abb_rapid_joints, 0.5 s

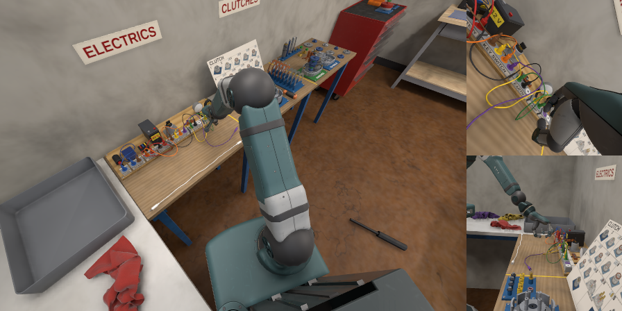R joints -4 42 98 -7 -25, 716 42 966, 24 -24 -94, 91 40 13, 8, tips 18 31 106, 18 63 108, 6 44 74. Torso joints 686. Base. Camera 10 151 1629, 56 -18 -81, -30 -95 0
MoveAbsJ [-3.7,41.6,98.2,-7.2,-25.0], vmax, fine, tool0;
g_MoveTo 7.7;
Set_thumb [17.6,30.9,106.2];
Set_index [17.8,63.5,108.0];
Set_middle [6.0,43.6,74.2];
Set_torso [686.5];
Set_base [0.0,0.0,0.0];

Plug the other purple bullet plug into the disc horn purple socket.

MoveAbsJ [5.6,45.9,97.8,-12.6,-43.0], vmax, fine, tool0;
g_MoveTo 7.6;
Set_thumb [17.6,31.0,106.2];
Set_index [17.8,63.6,107.6];
Set_middle [6.0,43.6,74.1];
